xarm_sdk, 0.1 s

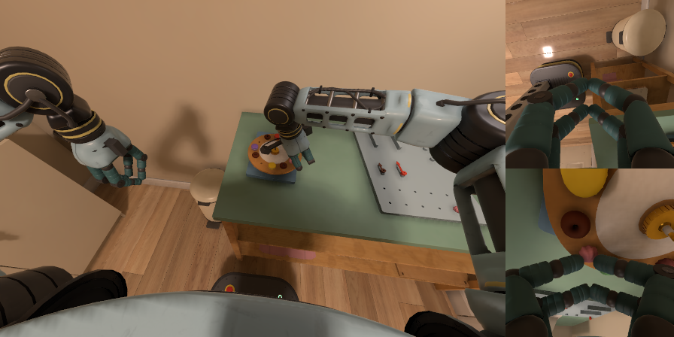R 489 -99 51, 16 -36 -92, 92 39 0, 8, tips 19 -13 109, 19 11 109, -19 6 108, -19 -6 108. L 323 316 126, 0 -1 -100, 98 -17 1, 0, tips 18 5 130, 19 -8 130, -19 -8 130, -19 6 130. Base. Camera 127 9 456, 60 6 -80, 11 -99 0
right.set_servo_cartesian([488.5, -99.0, 51.0, 179.9, 23.0, 113.2])
right.set_gripper_position(60)
right.move_thumb(18.6, -13.0, 109.3)
right.move_index(18.6, 11.1, 108.8)
right.move_middle(-18.6, 6.1, 107.7)
right.move_ring(-18.6, -6.0, 108.0)
left.set_servo_cartesian([323.2, 316.5, 126.4, 179.7, 0.6, 80.0])
left.set_gripper_position(0)
left.move_thumb(18.5, 5.0, 130.3)
left.move_index(18.6, -8.1, 130.4)
left.move_middle(-18.6, -7.6, 130.0)
left.move_ring(-18.6, 5.5, 130.0)
base.move(0.0, 0.0, 0.0)

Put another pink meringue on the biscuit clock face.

right.set_servo_cartesian([488.5, -98.6, 48.3, 179.9, 23.0, 113.2])
right.set_gripper_position(0)
right.move_thumb(18.6, -9.4, 107.1)
right.move_index(18.6, 5.6, 105.3)
right.move_middle(-18.6, 3.4, 106.0)
right.move_ring(-18.6, -3.5, 106.2)
left.set_servo_cartesian([323.3, 316.6, 126.3, 179.7, 0.5, 80.0])
left.move_thumb(18.5, 3.8, 129.1)
left.move_index(18.6, -5.1, 128.7)
left.move_middle(-18.6, -3.7, 129.2)
left.move_ring(-18.6, 1.6, 128.9)
base.move(0.2, 0.2, 0.0)
